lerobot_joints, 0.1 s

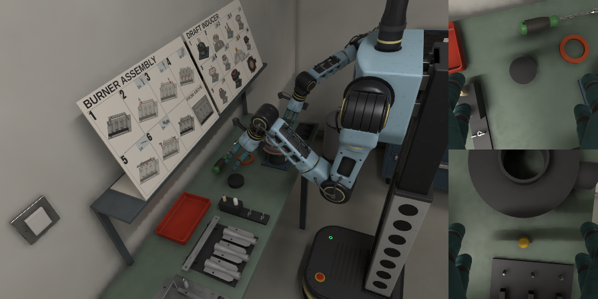R joints 30 66 -62 125 39 -67 145, 411 -240 62, 34 3 -94, 9 -100 0, 112, tips 18 -66 131, 19 65 131, -19 66 131, -19 -66 131. L joints 2 -3 -4 134 4 -106 81, 446 182 184, 48 -13 -87, -26 -97 1, 112, tips 19 66 131, 19 -66 131, -19 -66 131, -19 65 131. Torso joints 781. Base. Camera 44 921 876, 43 -66 -62, -88 -45 -13
{"right_j1.pos": 30.1, "right_j2.pos": 66.2, "right_j3.pos": -62.1, "right_j4.pos": 124.7, "right_j5.pos": 39.0, "right_j6.pos": -67.5, "right_j7.pos": 145.4, "right_grip.pos": 100, "right_thumb_x.pos": 18.5, "right_thumb_y.pos": -66.2, "right_thumb_z.pos": 131.3, "right_index_x.pos": 18.6, "right_index_y.pos": 65.4, "right_index_z.pos": 131.3, "right_middle_x.pos": -18.6, "right_middle_y.pos": 66.0, "right_middle_z.pos": 131.1, "right_ring_x.pos": -18.6, "right_ring_y.pos": -65.9, "right_ring_z.pos": 131.0, "left_j1.pos": 1.7, "left_j2.pos": -2.6, "left_j3.pos": -4.3, "left_j4.pos": 134.0, "left_j5.pos": 3.6, "left_j6.pos": -106.4, "left_j7.pos": 80.8, "left_grip.pos": 100, "left_thumb_x.pos": 18.5, "left_thumb_y.pos": 66.3, "left_thumb_z.pos": 131.2, "left_index_x.pos": 18.6, "left_index_y.pos": -66.1, "left_index_z.pos": 130.7, "left_middle_x.pos": -18.6, "left_middle_y.pos": -66.0, "left_middle_z.pos": 131.1, "left_ring_x.pos": -18.6, "left_ring_y.pos": 65.4, "left_ring_z.pos": 131.5, "t1.pos": 781.4, "forward.pos": 0.0, "left.pos": 0.0, "turn_left.pos": 0.0}

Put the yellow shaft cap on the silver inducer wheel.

{"right_j1.pos": 30.1, "right_j2.pos": 66.2, "right_j3.pos": -62.1, "right_j4.pos": 124.7, "right_j5.pos": 38.9, "right_j6.pos": -67.5, "right_j7.pos": 145.4, "right_grip.pos": 100, "right_thumb_x.pos": 18.5, "right_thumb_y.pos": -66.2, "right_thumb_z.pos": 131.3, "right_index_x.pos": 18.6, "right_index_y.pos": 65.8, "right_index_z.pos": 131.1, "right_middle_x.pos": -18.6, "right_middle_y.pos": 66.5, "right_middle_z.pos": 130.8, "right_ring_x.pos": -18.6, "right_ring_y.pos": -66.3, "right_ring_z.pos": 130.7, "left_j1.pos": 1.8, "left_j2.pos": -2.5, "left_j3.pos": -3.1, "left_j4.pos": 134.0, "left_j5.pos": 3.7, "left_j6.pos": -106.4, "left_j7.pos": 81.0, "left_grip.pos": 100, "left_thumb_x.pos": 18.5, "left_thumb_y.pos": 66.2, "left_thumb_z.pos": 131.2, "left_index_x.pos": 18.6, "left_index_y.pos": -66.0, "left_index_z.pos": 130.8, "left_middle_x.pos": -18.6, "left_middle_y.pos": -65.6, "left_middle_z.pos": 131.5, "left_ring_x.pos": -18.6, "left_ring_y.pos": 65.7, "left_ring_z.pos": 131.3, "t1.pos": 781.4, "forward.pos": 0.0, "left.pos": -0.2, "turn_left.pos": 0.0}
